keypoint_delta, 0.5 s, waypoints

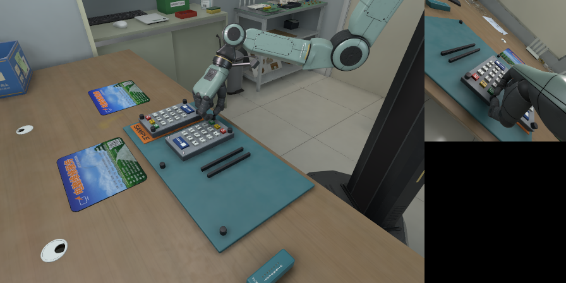R -12 481 741, 0 100 -1, -71 -1 -71, 0, tips 22 42 129, 25 69 131, 8 52 79, -13 50 71. Base. Camera 522, -2 62 78, 100 2 0

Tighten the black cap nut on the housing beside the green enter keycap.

R502501500506500491494500512t502507497i501493497m500501498r500502496 B500500500
